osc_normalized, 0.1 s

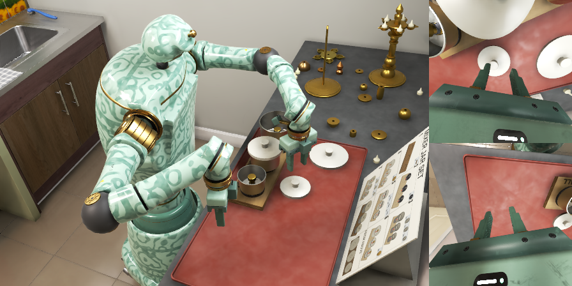R 383 -385 176, -1 0 -100, -13 99 0, 37. L 544 -66 94, -1 0 -100, 70 71 0, 43. Base. Camera 638 -1120 1061, -25 73 -63, 96 25 -9

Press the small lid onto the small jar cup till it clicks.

[0.000, 0.000, 0.000, 0.000, 0.000, 0.000, 0.32, -0.010, -0.048, -0.043, 0.006, -0.010, 0.047, 0.22, 0.000, 0.000, 0.000]
